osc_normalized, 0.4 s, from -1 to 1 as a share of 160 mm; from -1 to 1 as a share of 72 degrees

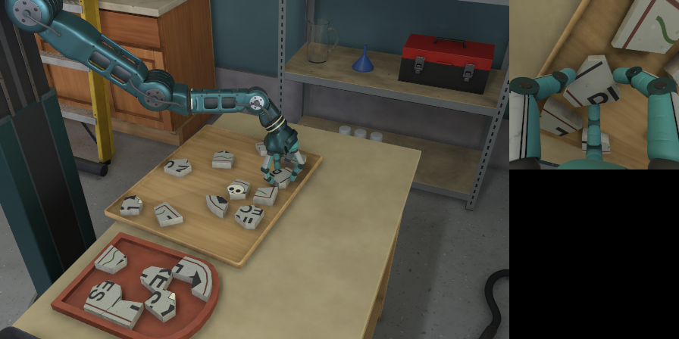R 605 252 33, 0 1 -100, -99 -12 0, 55, tips 0 -35 153, 31 18 153, -31 18 153. Base. Camera 1062 -829 899, -36 72 -59, 90 44 -2

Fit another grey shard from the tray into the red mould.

[-0.004, -0.008, 0.104, 0.000, 0.000, -0.007, 0.50, 0.000, 0.059, -0.023, -0.079, -0.044, -0.035, 0.079, -0.041, -0.029, 0.000, 0.000, 0.000]
